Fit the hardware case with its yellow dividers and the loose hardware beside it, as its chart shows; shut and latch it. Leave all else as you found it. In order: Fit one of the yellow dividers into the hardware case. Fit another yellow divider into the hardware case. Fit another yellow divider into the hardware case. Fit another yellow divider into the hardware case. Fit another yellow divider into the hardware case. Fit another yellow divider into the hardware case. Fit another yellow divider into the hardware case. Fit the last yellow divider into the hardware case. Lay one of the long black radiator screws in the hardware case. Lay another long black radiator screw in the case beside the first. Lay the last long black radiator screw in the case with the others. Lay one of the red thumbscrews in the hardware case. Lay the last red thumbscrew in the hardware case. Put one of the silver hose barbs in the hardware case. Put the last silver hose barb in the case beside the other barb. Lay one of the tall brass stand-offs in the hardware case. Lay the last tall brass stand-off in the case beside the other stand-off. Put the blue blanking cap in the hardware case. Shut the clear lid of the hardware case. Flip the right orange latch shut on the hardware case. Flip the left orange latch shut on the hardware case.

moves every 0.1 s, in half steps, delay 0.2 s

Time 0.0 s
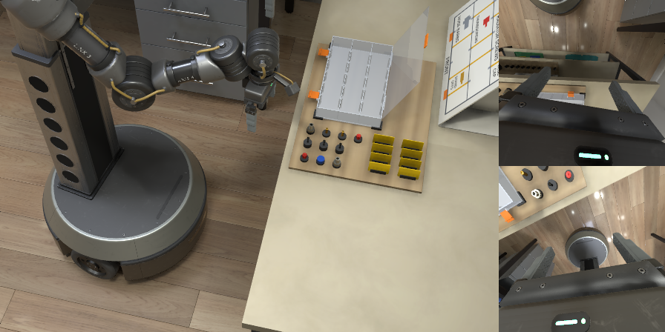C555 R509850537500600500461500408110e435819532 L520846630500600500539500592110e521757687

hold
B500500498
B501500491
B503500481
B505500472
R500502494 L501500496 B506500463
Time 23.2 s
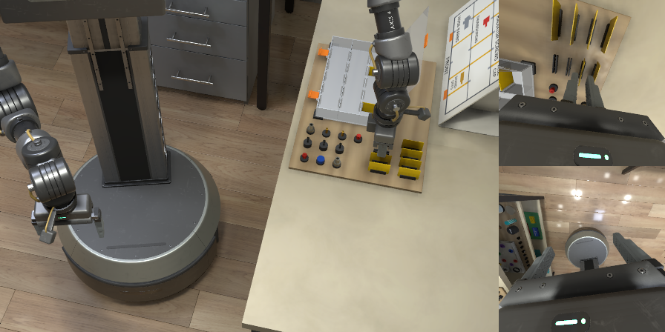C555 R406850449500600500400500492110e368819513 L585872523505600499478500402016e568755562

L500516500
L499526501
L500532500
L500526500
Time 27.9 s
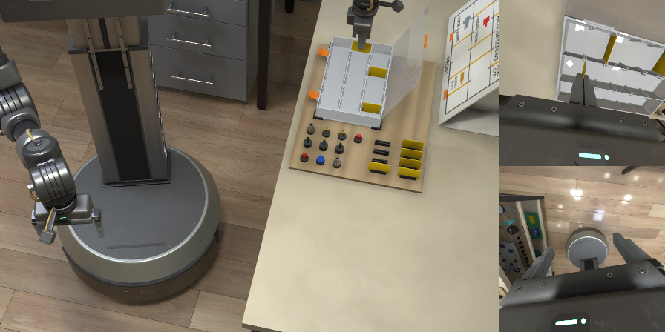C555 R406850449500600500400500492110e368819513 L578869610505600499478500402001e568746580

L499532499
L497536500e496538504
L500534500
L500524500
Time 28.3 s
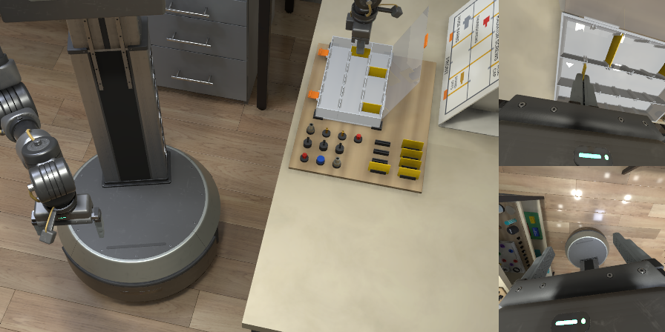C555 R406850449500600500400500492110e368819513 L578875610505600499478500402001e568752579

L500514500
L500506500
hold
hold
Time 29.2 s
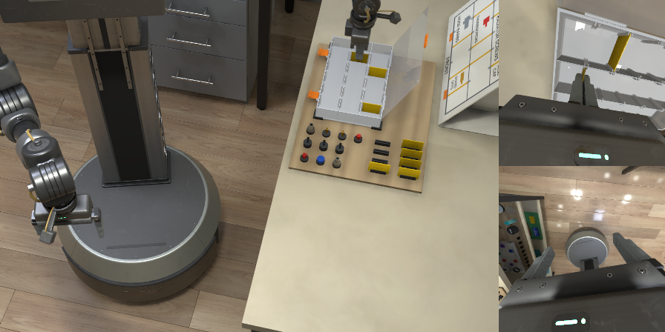C555 R406850449500600500400500492110e368819513 L578878610505600499478500402012e567755580

L499476501
L499460496
L498452487
L498456462
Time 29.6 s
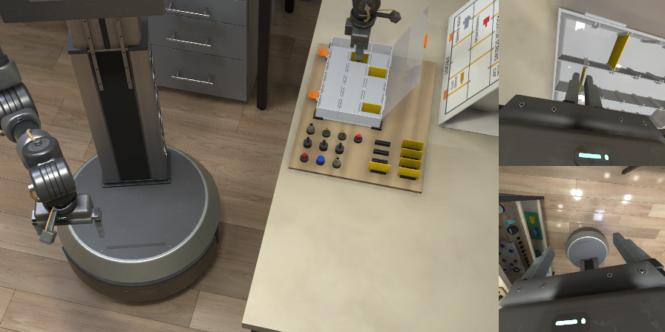C555 R406850449500600500400500492110e368819513 L578876610505600499478500402012e568751580

L496466429
L493480401500500500503
L491490388
L491496380
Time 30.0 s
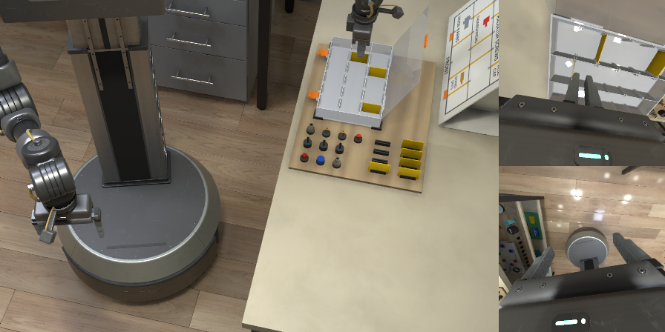C555 R406850449500600500400500492110e368819513 L578868603506600499478500402012e568741579

L491498380
L493500381
L491500383
L493500378
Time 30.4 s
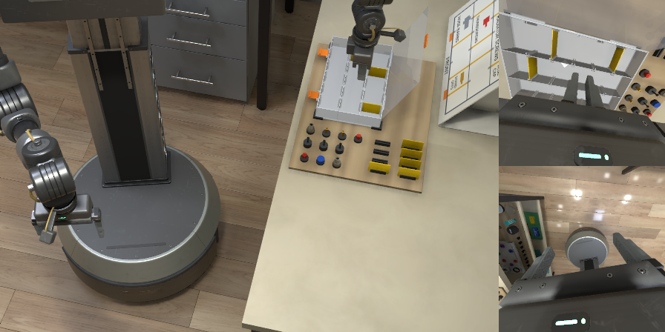C555 R406850449500600500400500492110e368819513 L576867577506600499478500402015e569734578

R500500500 L496500381
L503500380
L510500381
L517500382
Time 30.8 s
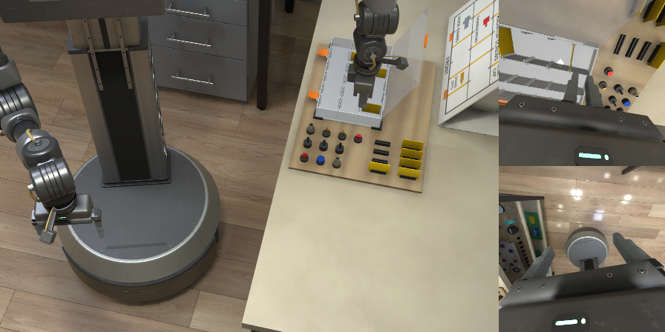C555 R406850449500600500400500492110e368819513 L575867553505600499478500402015e569740575

L524500384
L527504392
L527510403500500500500
L520518428e491546444
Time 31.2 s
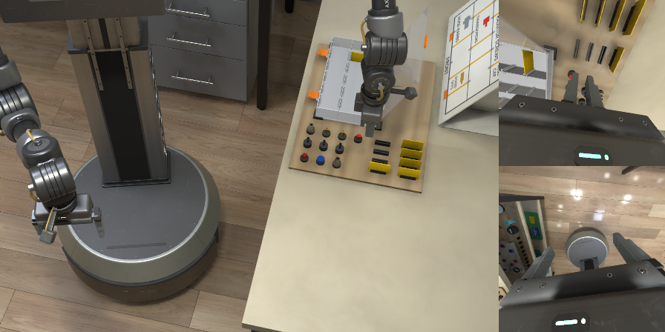C555 R406850449500600500400500492110e368819513 L579867530505600499478500402015e568750567

L515524456e491534455
L508520477e493522476
L503512494
hold
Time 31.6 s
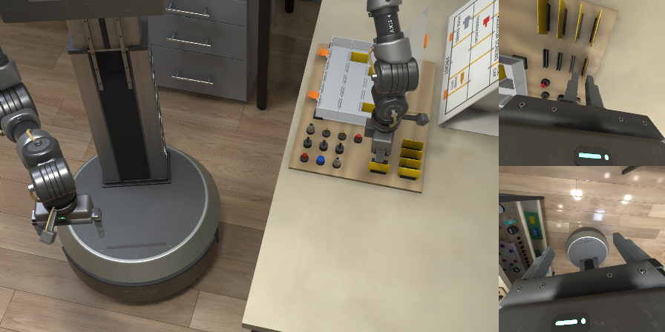C555 R406850449500600500400500492110e368818513 L583871516505600499478500402015e567758558

hold
hold
L500508500
L500516500
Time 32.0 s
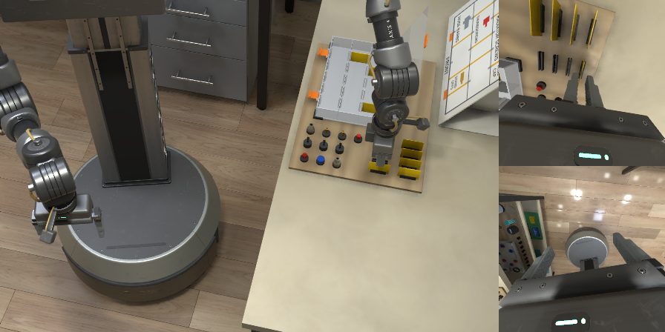C555 R406850449500600500400500492110e368818513 L583872516505600499478500402015e566758558

L499526501
L500532503
L501528501
L501518499
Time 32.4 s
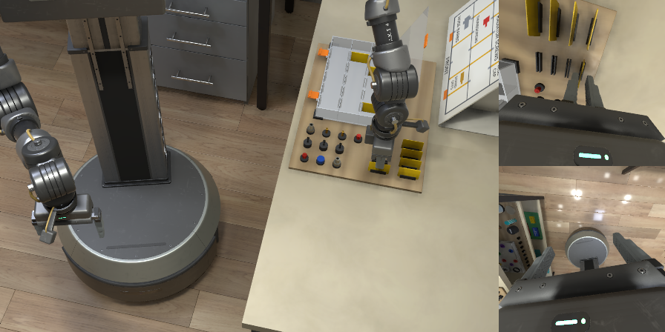C555 R406850449500600500400500492110e368818513 L583876516505600499478500402015e566761557

L499508499
hold
hold
L500498500500500500485
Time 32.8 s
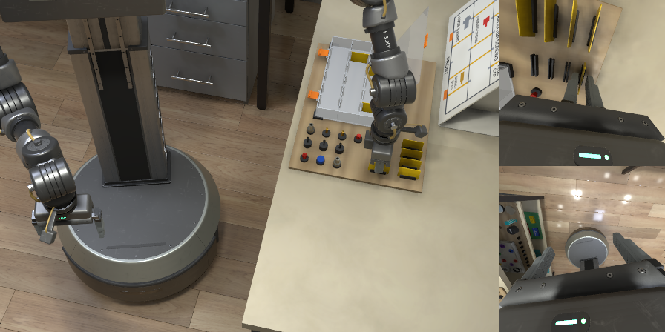C555 R406850449500600500400500492110e368818513 L583879516505600499478500402015e565763556

hold
hold
hold
hold
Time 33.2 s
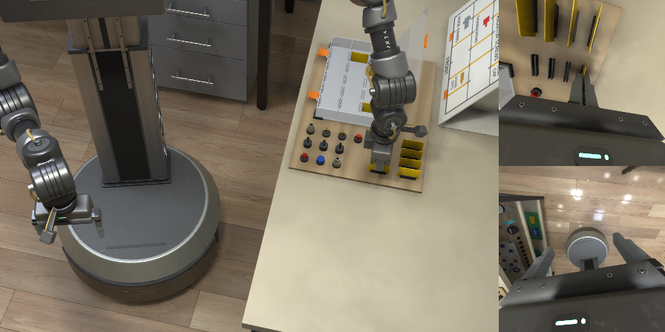C555 R406850449500600500400500492110e368818513 L583879516505600499478500402001e565763556

L499500501
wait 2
L500486500
L499472501
L500450506
L496436516
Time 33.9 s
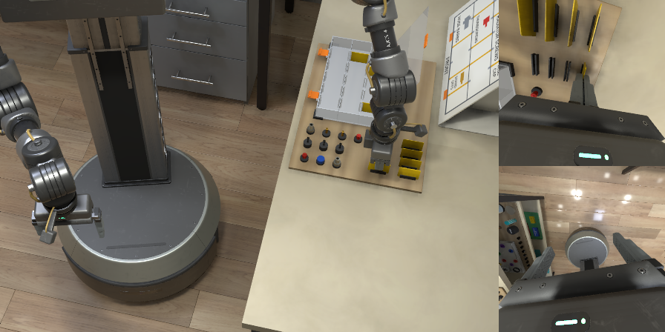C555 R406850449500600500400500492110e368818513 L583876516505600499478500402001e566761557

L496436538
L491452564
L488472586
L486486601
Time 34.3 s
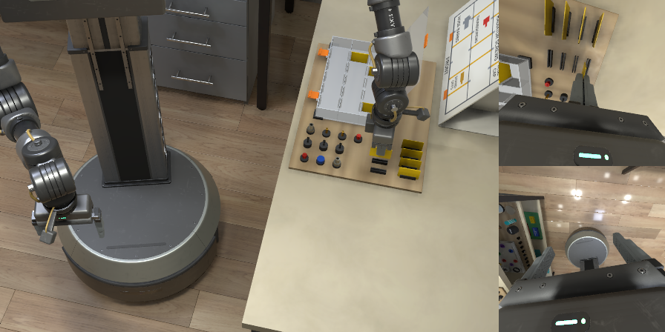C555 R406850449500600500400500492110e368818513 L582866521506600499478500402001e568753562

L484496608
L485498611
L484500608
L486498609
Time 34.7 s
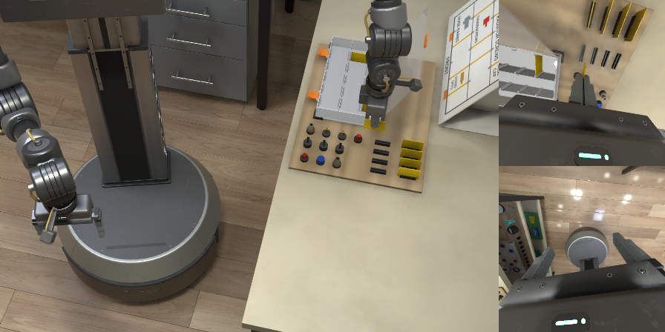C555 R406850449500600500400500492110e368818513 L579863544505600499478500402001e569739574

L484500608
L485500611
L484500608e497482517
L487500605e497490517
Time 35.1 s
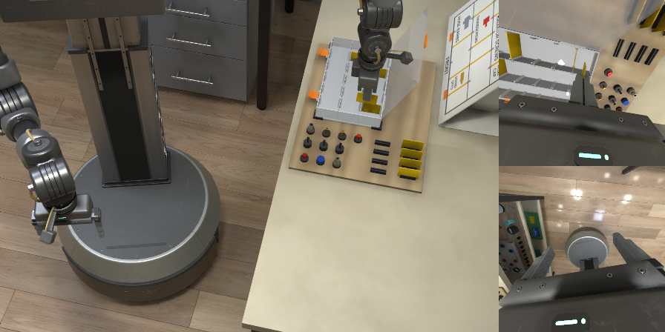C555 R406850449500600500400500492110e368818513 L577863563505600499478500402001e569733578

L487504591
L488510578
L492514554
L496518533
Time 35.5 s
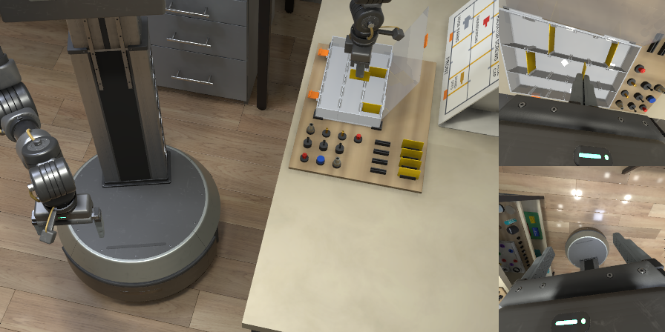C555 R406850450500600500400500492110e368819513 L574864582505600499478500402001e568731580

L497512514
hold
hold
hold
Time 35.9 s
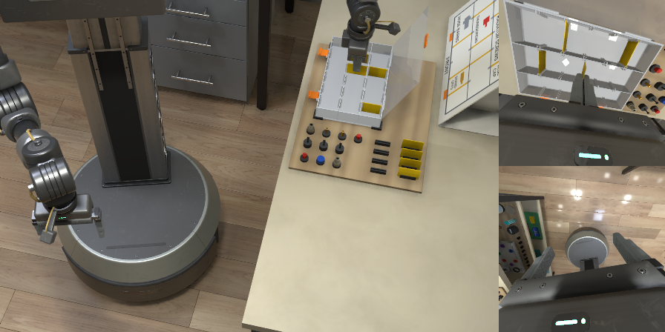C555 R406850449500600500400500492110e368819513 L573867588505600499478500402001e568735580

L500504500
L503510500
L503516500
L500520500
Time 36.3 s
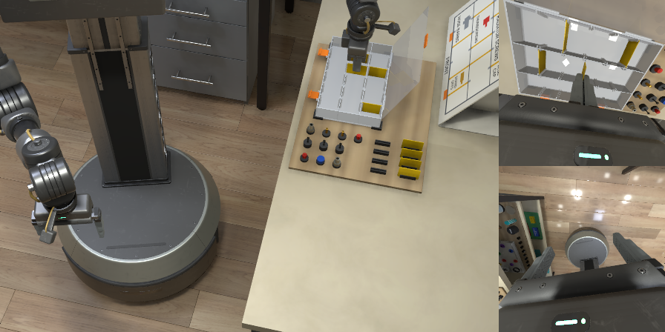C555 R406850449500600500400500492110e368819513 L573867588505600499478500402001e568735580

L499526499
L500532500
L500534500
L500532500
